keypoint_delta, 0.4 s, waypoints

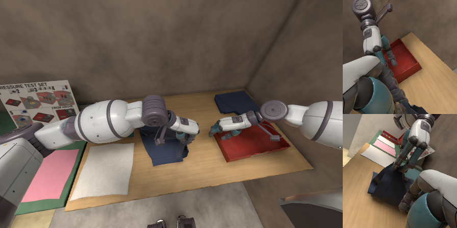R 241 543 300, -21 98 2, -97 -21 13, 30, tips 21 23 153, 22 93 155, 9 54 93. L 73 510 263, 6 100 1, -98 6 -19, 0, tips 21 -46 154, 31 -64 155, 6 -61 154. Base. Camera 695, 0 77 64, 100 0 0

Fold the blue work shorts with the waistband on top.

R500500500505501499496499500t500500500i500500500m500500500 L475508494t504466485i497523489m501509495 B500500500
